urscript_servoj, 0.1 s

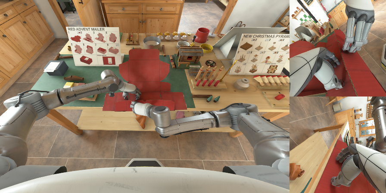R joints 41 36 -90 120 -13 -57 20, 484 18 806, 67 -8 -74, 12 99 0, 59, tips 12 13 134, 24 89 136, 7 88 135, -12 89 131. L joints 45 44 -64 104 72 -49 -22, 570 88 778, 1 0 -100, -16 99 0, 51, tips 13 -16 134, 24 -83 135, 6 -82 135, -11 -84 131. Torso joints 739. Base. Head 0 54. Camera 124 0 1428, 58 0 -81, 0 -100 0
servoj([0.7207, 0.6300, -1.5760, 2.0908, -0.2291, -0.9997, 0.3505]) # right
rq_move(109) # right
set_thumb([0.012, 0.013, 0.134]) # right
set_index([0.024, 0.089, 0.136]) # right
set_middle([0.007, 0.088, 0.135]) # right
set_ring([-0.012, 0.089, 0.131]) # right
servoj([0.7814, 0.7741, -1.1187, 1.8119, 1.2619, -0.8524, -0.3899]) # left
rq_move(130) # left
set_thumb([0.013, -0.016, 0.134]) # left
set_index([0.024, -0.083, 0.135]) # left
set_middle([0.006, -0.082, 0.135]) # left
set_ring([-0.011, -0.084, 0.131]) # left
set_torso([0.739])
set_base([0.000, 0.000, 0.0000])
set_head([0.0002, 0.9492])

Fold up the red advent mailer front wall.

servoj([0.7256, 0.6410, -1.5627, 2.2203, -0.1795, -1.1356, 0.3531]) # right
rq_move(108) # right
set_middle([0.006, 0.089, 0.136]) # right
servoj([0.7635, 0.7673, -1.1222, 1.7877, 1.2775, -0.8295, -0.4244]) # left
rq_move(168) # left
set_thumb([0.014, -0.024, 0.134]) # left
set_index([0.025, -0.080, 0.135]) # left
set_middle([0.006, -0.083, 0.135]) # left
set_ring([-0.011, -0.085, 0.131]) # left
set_torso([0.738])
set_base([0.000, 0.000, -0.0001])
